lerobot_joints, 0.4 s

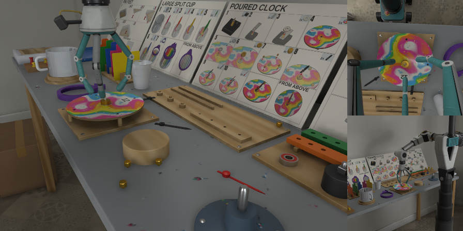R joints 92 5 -115 88 -87 66 -158, 422 121 61, -1 0 -100, 50 87 -1, 64, tips 0 -37 188, 36 20 196, -32 19 190. Torso joints 430. Camera 179 -519 284, 53 75 -39, 82 -58 0
{"j1.pos": 92.3, "j2.pos": 4.5, "j3.pos": -114.6, "j4.pos": 87.6, "j5.pos": -86.8, "j6.pos": 66.0, "j7.pos": -158.1, "grip.pos": 37, "thumb_x.pos": 0.0, "thumb_y.pos": -36.9, "thumb_z.pos": 187.7, "index_x.pos": 35.9, "index_y.pos": 20.5, "index_z.pos": 196.4, "middle_x.pos": -32.5, "middle_y.pos": 18.8, "middle_z.pos": 190.1, "t1.pos": 429.8}

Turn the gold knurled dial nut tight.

{"j1.pos": 90.2, "j2.pos": 4.0, "j3.pos": -115.8, "j4.pos": 86.2, "j5.pos": -88.3, "j6.pos": 64.6, "j7.pos": -158.2, "grip.pos": 21, "thumb_x.pos": 0.0, "thumb_y.pos": -26.6, "thumb_z.pos": 167.4, "index_x.pos": 19.2, "index_y.pos": 11.5, "index_z.pos": 167.1, "middle_x.pos": -22.5, "middle_y.pos": 12.7, "middle_z.pos": 167.1, "t1.pos": 429.9}
